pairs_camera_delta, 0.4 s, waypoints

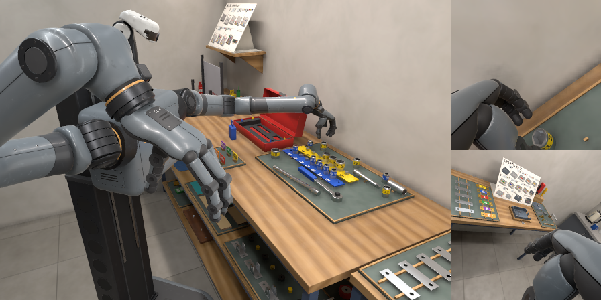R -57 62 470, 2 91 42, 93 14 -33, 96, tips 17 -13 122, 29 106 123, 6 107 125, -18 107 121. L 449 -71 1464, 1 91 42, -91 18 -38, 40, tips 17 -19 124, 26 -75 124, 6 -75 124, -13 -40 66. Base. Camera 1453, -2 -91 -42

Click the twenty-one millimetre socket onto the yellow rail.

R: position x=+0 y=+0 z=+0 | L: position x=+1 y=+40 z=+16 rotation rx=+0.0 ry=+0.4 rz=-0.9 grip=-10 thumb thumb_x=+0 thumb_y=-5 thumb_z=+0 index index_x=+0 index_y=+4 index_z=+1 middle middle_x=+0 middle_y=+5 middle_z=+1 ring ring_x=+0 ring_y=+0 ring_z=+0 | base forward=+0 left=+0 turn_left=+0.0
